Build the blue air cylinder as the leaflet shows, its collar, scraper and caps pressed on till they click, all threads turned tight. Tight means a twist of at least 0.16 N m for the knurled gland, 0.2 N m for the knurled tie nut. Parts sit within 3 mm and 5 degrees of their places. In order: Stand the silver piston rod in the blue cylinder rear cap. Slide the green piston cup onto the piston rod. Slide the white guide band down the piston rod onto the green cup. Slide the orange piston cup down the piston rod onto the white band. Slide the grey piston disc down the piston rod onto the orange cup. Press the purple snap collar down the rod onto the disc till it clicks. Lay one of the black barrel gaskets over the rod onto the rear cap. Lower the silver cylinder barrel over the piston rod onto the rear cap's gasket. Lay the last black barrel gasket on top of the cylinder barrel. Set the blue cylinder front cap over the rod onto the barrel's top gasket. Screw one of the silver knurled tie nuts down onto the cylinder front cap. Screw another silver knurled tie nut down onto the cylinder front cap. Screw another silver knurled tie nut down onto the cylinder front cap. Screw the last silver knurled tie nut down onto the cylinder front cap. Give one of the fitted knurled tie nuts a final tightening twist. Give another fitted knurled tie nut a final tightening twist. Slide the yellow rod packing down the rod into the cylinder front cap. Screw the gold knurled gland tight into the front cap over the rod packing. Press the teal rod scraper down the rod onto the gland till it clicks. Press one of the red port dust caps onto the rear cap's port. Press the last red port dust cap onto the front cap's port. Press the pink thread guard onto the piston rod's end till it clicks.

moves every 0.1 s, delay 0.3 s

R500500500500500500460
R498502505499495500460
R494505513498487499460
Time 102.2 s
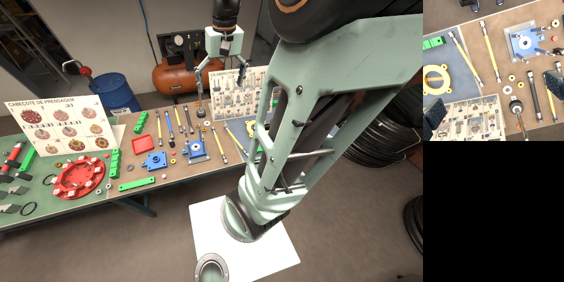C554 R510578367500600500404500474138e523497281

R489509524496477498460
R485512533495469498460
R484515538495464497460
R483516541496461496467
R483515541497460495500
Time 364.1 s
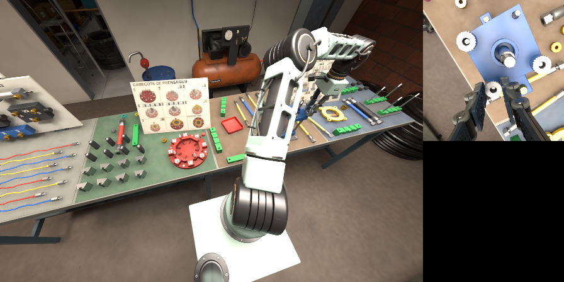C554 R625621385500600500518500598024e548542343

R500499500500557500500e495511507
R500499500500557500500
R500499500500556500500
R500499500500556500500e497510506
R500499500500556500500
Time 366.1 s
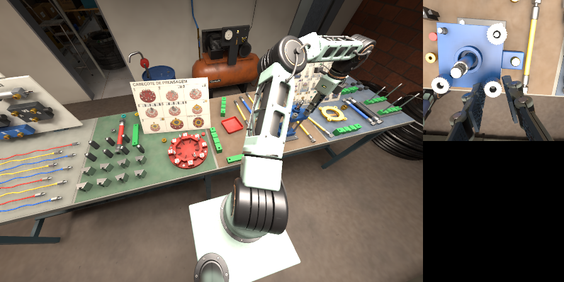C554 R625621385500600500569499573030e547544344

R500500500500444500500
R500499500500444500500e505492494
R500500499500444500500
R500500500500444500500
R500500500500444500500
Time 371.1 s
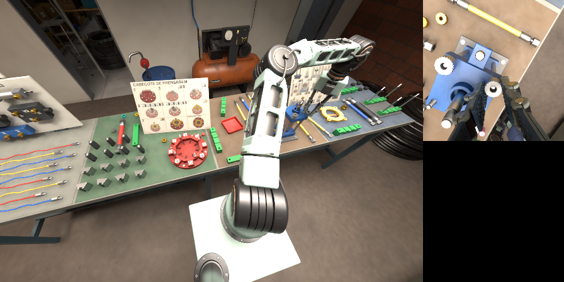C554 R625621385500600500590500457024e545551349

R500500500500444500500e502492495
R500500500500443500500
R500500500500445500500
R499500500500443500500
R499500500500443500500e503492495
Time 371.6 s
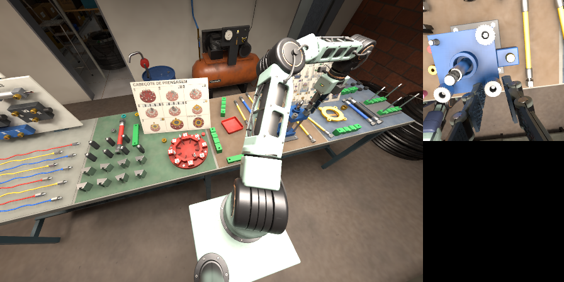C554 R625621385500600500583499556030e547546346

R500500500500445500500
R500500500499444500500
R500500500500444500500
R500500500500445500500e505492493
R500500500500444500500
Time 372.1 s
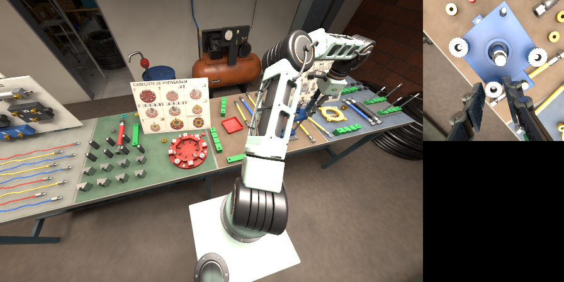C554 R625621385500600500491500600030e549541342

R499500500500443500500
R500499500500444500500e506493493
R500500500500444500500
R500500500500444500500
R500500500500444500500
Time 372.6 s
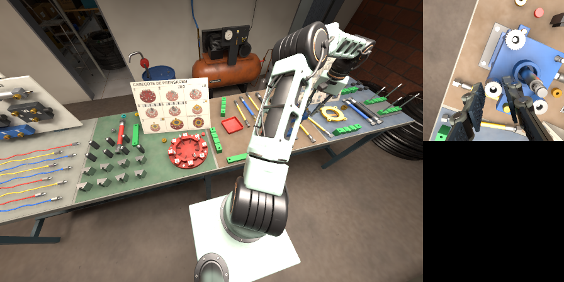C554 R625621385501600500410500543030e552536338

R500500500500445500500
R500500500500444500500e506495494
R500499500500444500500
R500500500500444500500
R500500500500443500500
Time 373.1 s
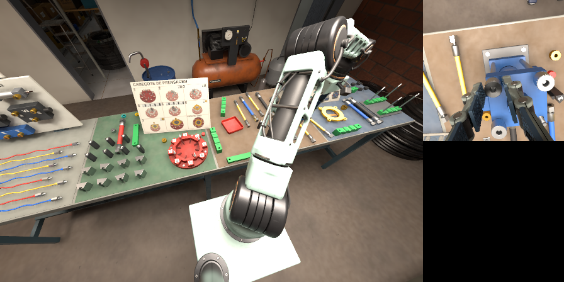C554 R625621385500600500418501443030e556532333

R500500500500444500500
R500499500500452500484
R500500500500491500500
R500500500500532500500e493504507
R499501500500552500500
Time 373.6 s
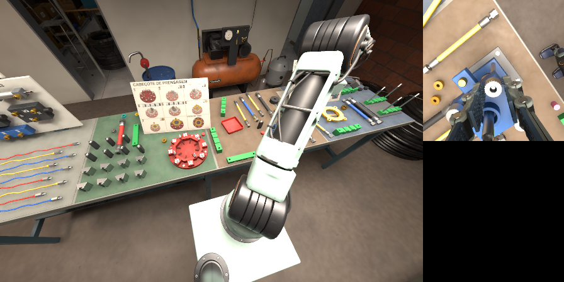C554 R625621385500600500504500400030e561530329

R499500500500557500500
R500500500500556500500
R500500500500557500500
R500500500500557500500e490508511
R500500500500557500500
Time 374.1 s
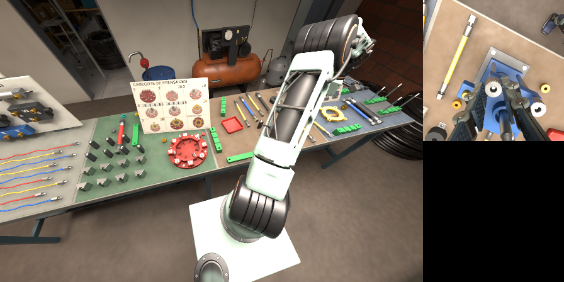C554 R625621385500600501429501429024e557531332

R500500500499556500500
R500500500499555500500
R500500500500555500500
R500500500500556500500e492508509
R500500500500557500500
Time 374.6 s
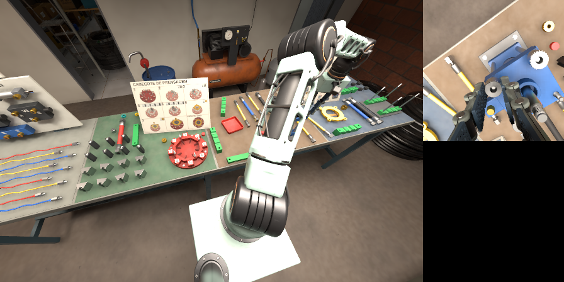C554 R625621385500600500404500527024e553535337

R500500500500555500500
R500500500500556500500
R500500500500557500500e493511509
R500500499500557500500
R500500499500556500500
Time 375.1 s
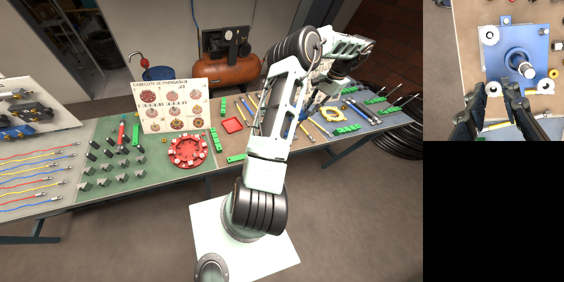C554 R625621385500600500475500597024e550540341

R500500499500557500500
R500500499500556500500e495511507
R500500499500556499500
R500500500500489500500
hold
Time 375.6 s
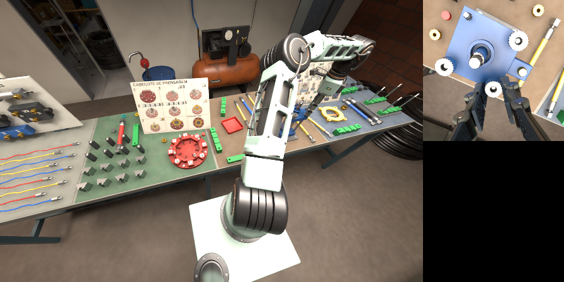C554 R625621385500600501572500570024e547545345

hold
hold
R499500500500498500500
R499500500500501500500
R499500500500514500500
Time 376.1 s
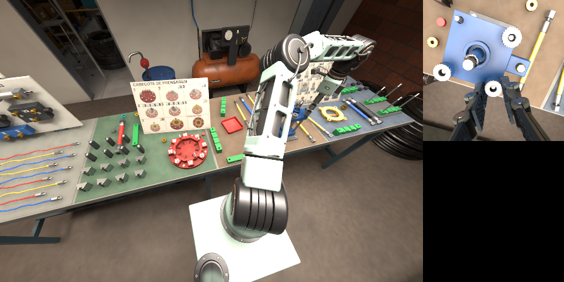C554 R625621385500600501566499576024e547544345

R499500500500528500500
R500500500500532500500
R500500499500530500500
R500500499500523500500
R500500500500517500500
R500500500500512500500e499505503
